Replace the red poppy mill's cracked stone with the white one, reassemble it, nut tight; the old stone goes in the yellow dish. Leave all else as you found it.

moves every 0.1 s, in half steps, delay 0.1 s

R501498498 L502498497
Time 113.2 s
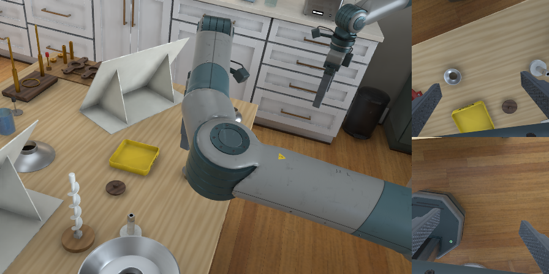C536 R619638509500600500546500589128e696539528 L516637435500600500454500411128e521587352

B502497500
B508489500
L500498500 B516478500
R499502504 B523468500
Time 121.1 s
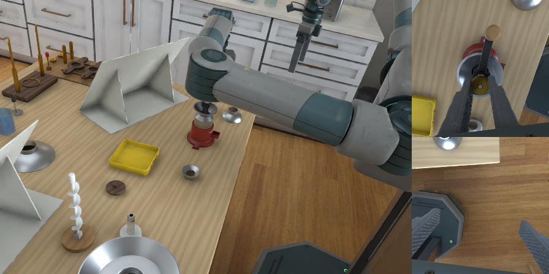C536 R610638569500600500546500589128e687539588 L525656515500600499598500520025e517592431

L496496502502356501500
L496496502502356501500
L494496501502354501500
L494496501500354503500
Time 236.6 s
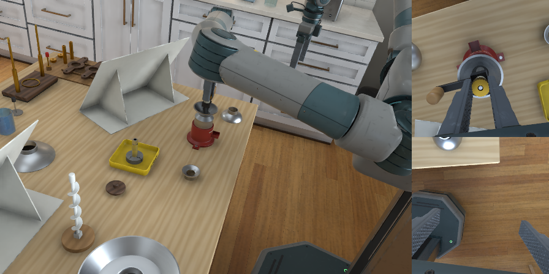C536 R610638569500600500546500589128e687538588 L526655515501600500452500412025e519580431

L496498499502644501500
L496498499502620501500
L497498500502576501500
hold
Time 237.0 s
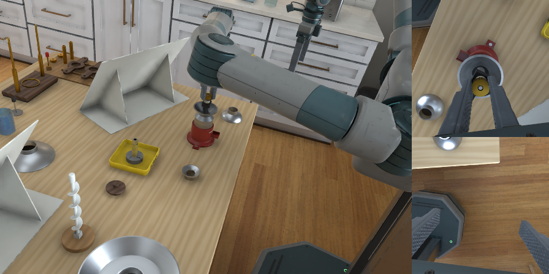C536 R610638569500600500546500589128e687539588 L526655515501600499406500466025e518583431

hold
hold
hold
L497498500502498501512
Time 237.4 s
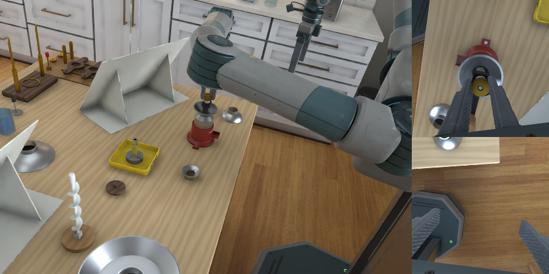C536 R610638569500600500546500589128e687539588 L525655515501600499401500489025e518584431

L497498500502488501500e502492504
L498498499502452501500
L502498497500410500500
L502498497500376500500
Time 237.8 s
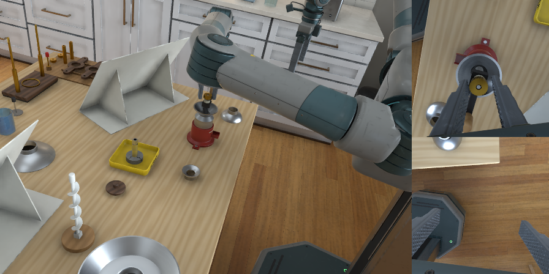C536 R610638569500600500546500589128e687539588 L525655516500600500402500481037e518582431

L502498497500360500500
L501498498500354500500e505484506
L501498498500354500500
L501498498500354500500
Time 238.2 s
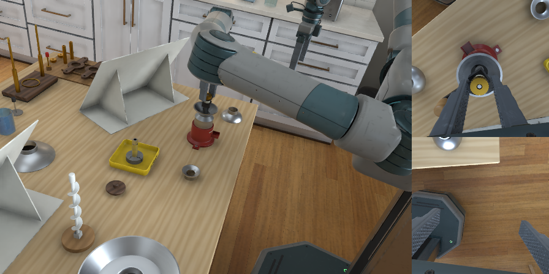C536 R610638569500600500546500589128e687538588 L525655515500600500440500420037e518580431

L502498497500354500500
L502498497500352500500e506480505
L501498496500352500500
L501498498502352501500
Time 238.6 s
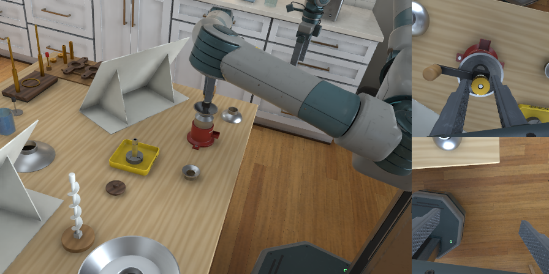C536 R610638569500600500546500589128e687539588 L525655516500600499519499402037e519577431

L500498497502352501500
L501498498502354501500e508476506
L500498497500354500500
L502498497500354500500
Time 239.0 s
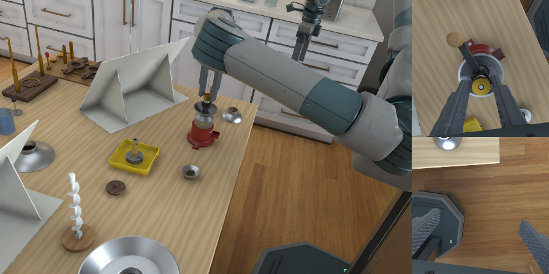C536 R610638569500600500546500589128e687539588 L525655516500600500586500449037e520573432

L502498497500352500500
L501496498502352501500e512470507
L500498497502352501500
L500498497502354501500
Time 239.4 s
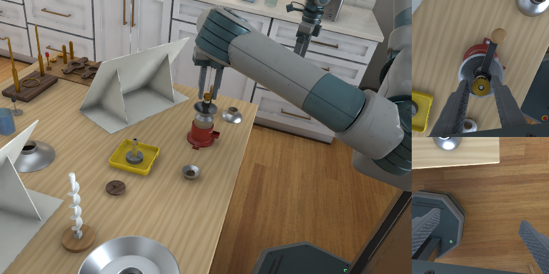C536 R610638569500600500546500589128e687538588 L525655516500600500596500529037e522569433

L502498497500354500500
L500498497500354500500e519466514
L500496497500352500500
L500496497502352501500
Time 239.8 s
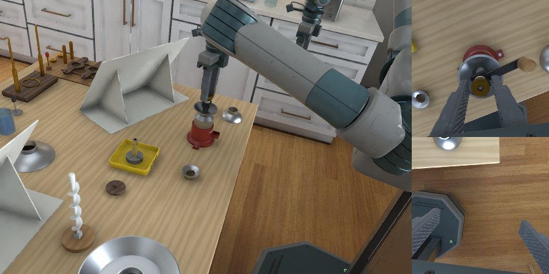C536 R610638569500600500546500589128e687539588 L525655516500600500542500591037e524563434

L502496497502352501500
L501498496500354500500
L502498497500362500500
L501498498500400500500
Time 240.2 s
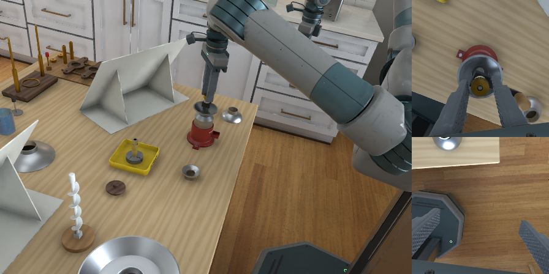C536 R610638569500600500546500589128e687539588 L525655515500600500461500592037e528556436

L501498498500444500500
hold
hold
hold
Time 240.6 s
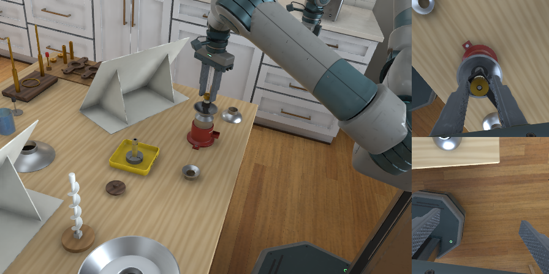C536 R610638569500600500546500589128e687539588 L525655516500600500425500566037e531553438

hold
L502498497500502500463
L502498497500510500500
L498498499502548501500
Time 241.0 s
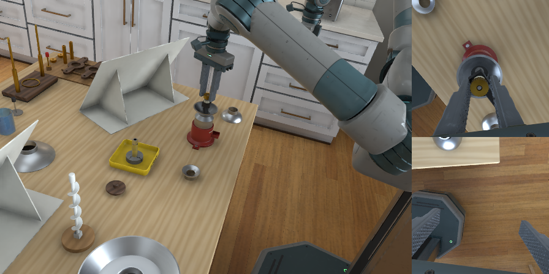C536 R610638569500600500546500589128e687539588 L525655515500600499425500566025e531553438

L498498499502590501500
L498498499503624500500
L498498499500640500500e477540488
L498498499500646500500
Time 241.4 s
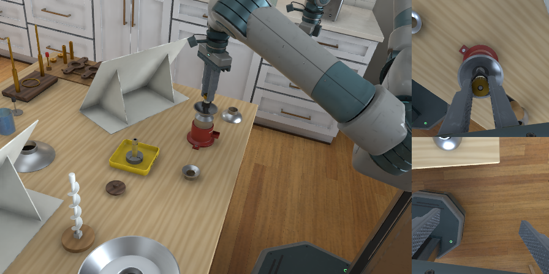C536 R610638569500600500546500589128e687539588 L525655515500600499457500590025e528557436

L500498497501648498500
L500498497501646498500
L500498497501646498500
L500498497500646500500e485536494
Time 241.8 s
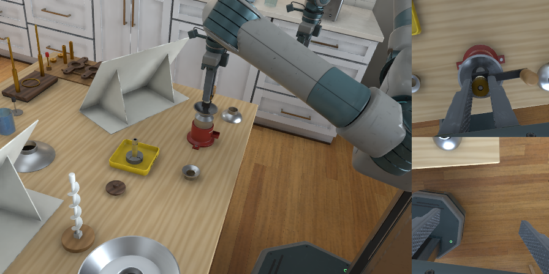C536 R610638569500600500546500589128e687539588 L525655516500600500537500593025e525563434

L500498497500648500500
L498498496500648500500
L498498496500648500500
L498498496500646500500e491528496
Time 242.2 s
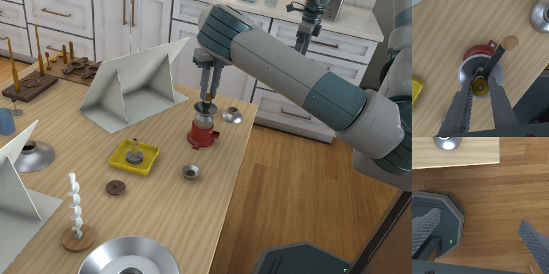C536 R610638569500600500546500589128e687538588 L525655516500600500594500534025e522568432

L498498496500646500500
L498498496500646500500
L498498496500646500500
L496498495500648500500
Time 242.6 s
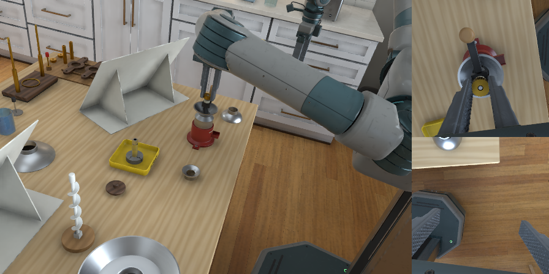C536 R610638569500600500546500589128e687539588 L526655516500600500588500453025e520573432

L496498495500648500500
L495498496500648500500e496522502
L495498496500646500500
L495498496499646502500
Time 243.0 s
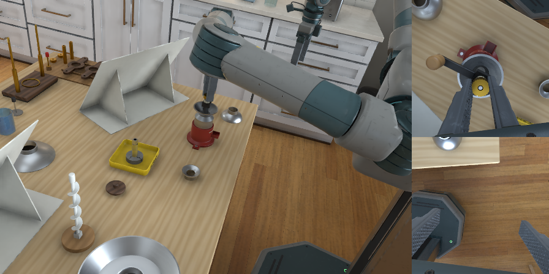C536 R610638569500600500546500589128e687538588 L526655516500600500524500403025e519577431

L495498496499646502500
L495498496499646502500
L497498498502648501500
L497498498502648501500e499512504
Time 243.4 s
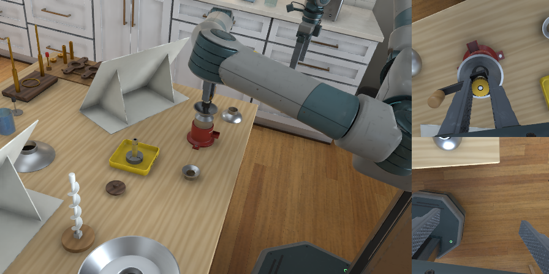C536 R610638569500600500546500589128e687538588 L526656515501600500453500411025e518581431

L496498499502640501500
L496498499502600501500
L496498499502556501500
hold
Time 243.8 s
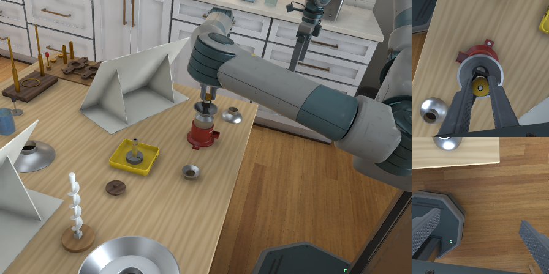C536 R610638569500600500546500589128e687539588 L525656515501600499402500479025e518583431

hold
hold
hold
L497498498502496501512
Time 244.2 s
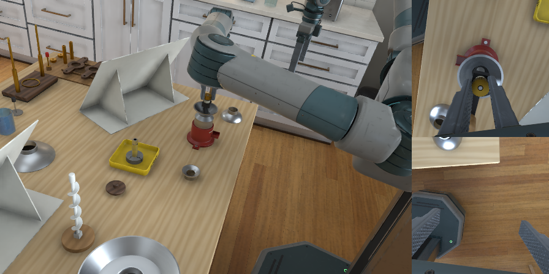C536 R610638569500600500546500589128e687539588 L525656515501600499401500489025e518583431

L497498498502488501500
L501498498500452500500
L504498498500410500500
L504498498500376500500
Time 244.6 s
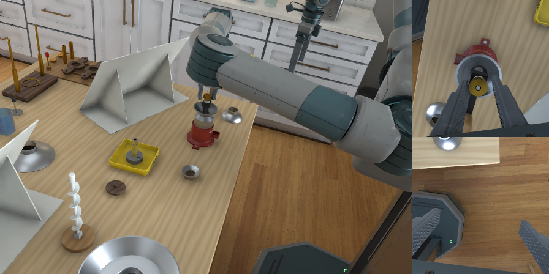C536 R610638569500600500546500589128e687539588 L525656515500600500402500481037e518583430

L502498497500360500500
L501498498500354500500e505482506
L500498497500354500500
L501498498500352500500
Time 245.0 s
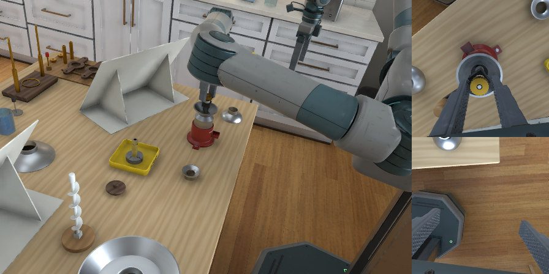C536 R610638569500600500546500589128e687539588 L525656515500600500440500420037e518581431

L502498497500354500500
L502498497500352500500
L501498496500354500500e506480505
L500498497500352500500
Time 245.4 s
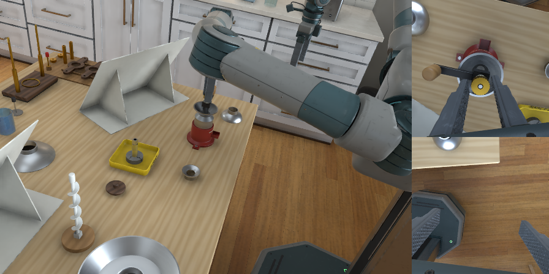C536 R610638569500600500546500589128e687539588 L525656515500600500519499402037e519578431

L501496498502352501500
L501498498502352501500
L501496498502354501500e508476506
L500498497500354500500
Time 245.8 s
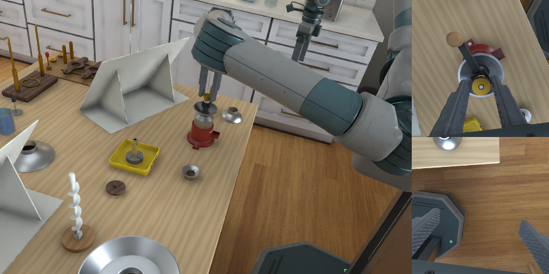C536 R610638569500600500546500589128e687539588 L525656516500600500586500449037e520574432

L500498497500354500500
L501498496500352500500e511472508
L502498497502352501500
L502498497502352501500
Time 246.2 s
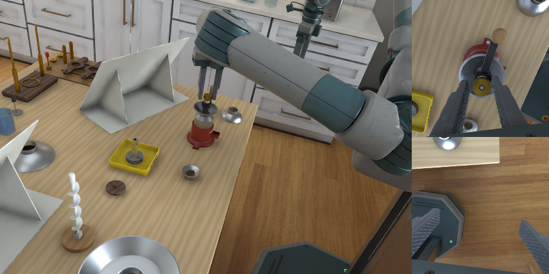C536 R610638569500600500546500589128e687539588 L525656516500600500596500529037e522569432

L501498498502354501500
L500498497500354500500e518468513
L500496497500354500500
L500496497500352500500
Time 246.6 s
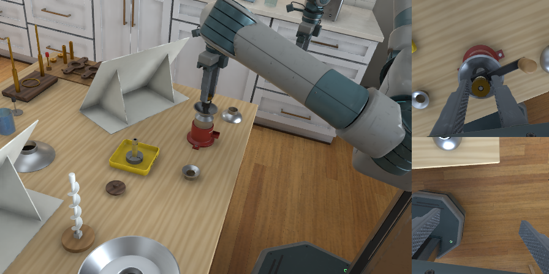C536 R610638569500600500546500589128e687538588 L525656516500600500542500591037e524564434

L502496497500352500500
L502498497500352500500
L500498497502362501500
L500498497500400500500
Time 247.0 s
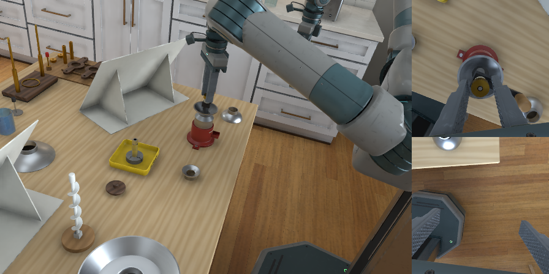C536 R610638569500600500546500589128e687538588 L525656516500600500461500592037e528558436

hold
L502498497500478500500
hold
hold
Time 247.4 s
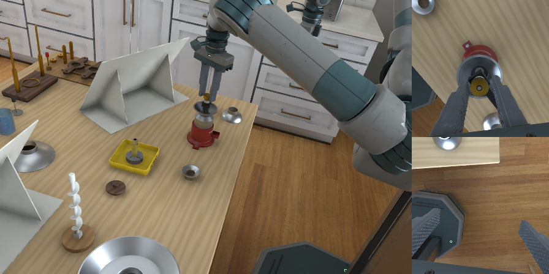C536 R610638569500600500546500589128e687538588 L525656516500600500425500567037e530554437

hold
hold
L500498497500502500463
L500498497500512500500
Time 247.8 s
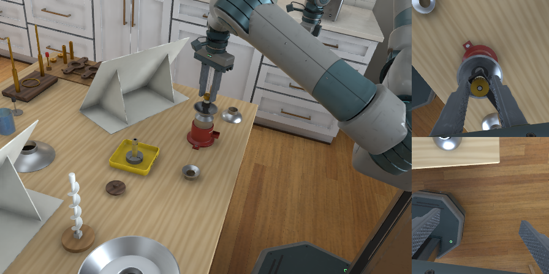C536 R610638569500600500546500589128e687538588 L525656515500600500425500566034e530554437

L498498499502548501500
L498498499500590500500
L498498499500624500500e480534490
L498498499501640498500
